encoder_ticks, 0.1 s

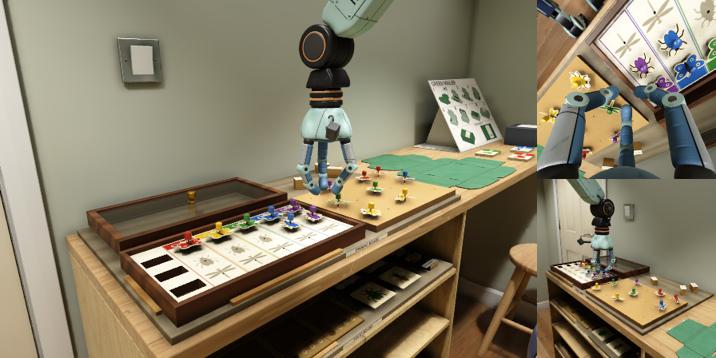R joints -5 14 113 1 45 -13, 411 42 88, -2 2 -100, 95 31 -1, 26, tips 0 -21 147, 18 10 147, -18 11 147. Torso joints 247. Base. Camera -35 561 291, 74 -62 -27, -65 -76 -3
1991,2205,3331,2054,2564,1895,26,0,-21,147,18,10,147,-18,11,147,247,0,0,2048

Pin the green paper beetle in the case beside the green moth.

2068,2208,3327,2060,2565,1774,26,0,-21,147,18,10,147,-18,11,147,247,0,0,2048
